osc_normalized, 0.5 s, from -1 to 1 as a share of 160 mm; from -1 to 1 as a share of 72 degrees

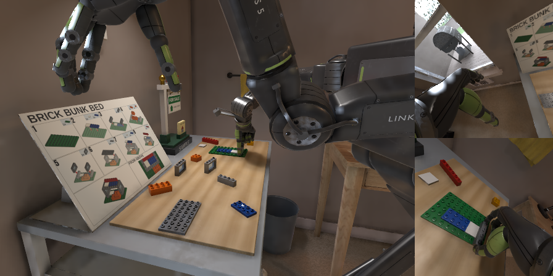R 277 -483 35, 1 1 -100, -40 -92 -1, 40, tips 15 9 124, 14 84 125, 6 45 63, -10 42 56, -22 41 51. L 582 135 337, 0 0 -100, -100 0 0, 96, tips 15 12 123, 21 -106 124, 4 -106 125, -13 -107 122, -28 -104 102. Base. Camera 510 443 348, -9 -96 -27, -100 9 0

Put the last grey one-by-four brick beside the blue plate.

[0.085, 0.222, 0.223, 0.003, 0.000, 0.130, -0.17, 0.000, -0.078, 0.000, 0.000, 0.076, 0.007, 0.000, -0.013, 0.053, 0.003, -0.006, 0.033, 0.000, -0.010, 0.030, -0.003, 0.000, 0.001, 0.000, 0.000, 0.000, -1.00, 0.000, 0.000, 0.000, 0.000, 0.000, 0.000, 0.000, 0.000, 0.000, 0.000, 0.000, 0.000, 0.000, 0.000, 0.000, 0.000, 0.000, 0.000]
